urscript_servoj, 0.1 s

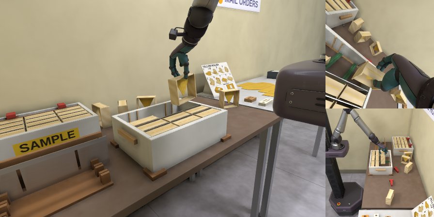R joints -11 30 -16 112 39 -1 -42, 569 -40 1038, 3 -19 -98, 100 -1 3, 34, tips 15 21 125, 24 70 125, 7 71 125, -10 43 55, -22 41 51. Torso joints 796. Base. Camera 20 496 1145, 75 -59 -31, -63 -78 -5
servoj([-0.1979, 0.5300, -0.2874, 1.9618, 0.6788, -0.0192, -0.7301])
rq_move(163)
set_thumb([0.015, 0.021, 0.125])
set_index([0.024, 0.070, 0.125])
set_middle([0.007, 0.071, 0.125])
set_ring([-0.010, 0.043, 0.055])
set_little([-0.022, 0.041, 0.051])
set_torso([0.796])
set_base([0.000, 0.000, 0.0000])

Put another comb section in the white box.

servoj([-0.2291, 0.5426, -0.3080, 1.9513, 0.6880, -0.0186, -0.7214])
rq_move(203)
set_thumb([0.016, 0.033, 0.122])
set_index([0.023, 0.063, 0.125])
set_middle([0.006, 0.066, 0.124])
set_ring([-0.010, 0.044, 0.055])
set_little([-0.021, 0.041, 0.051])
